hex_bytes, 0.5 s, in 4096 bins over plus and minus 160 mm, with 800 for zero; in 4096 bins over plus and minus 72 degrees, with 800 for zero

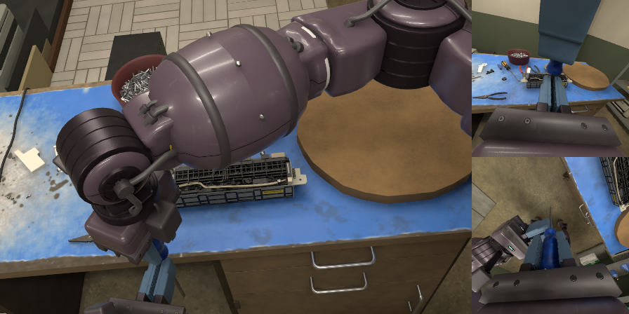R -159 502 250, -1 100 0, 42 1 91, 24. L -162 566 239, 16 1 99, 99 0 -16, 4. Camera 801, -9 80 59, 99 11 0

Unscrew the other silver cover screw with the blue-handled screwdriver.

809813806800800800FFF8008008007FE7FC801AD6
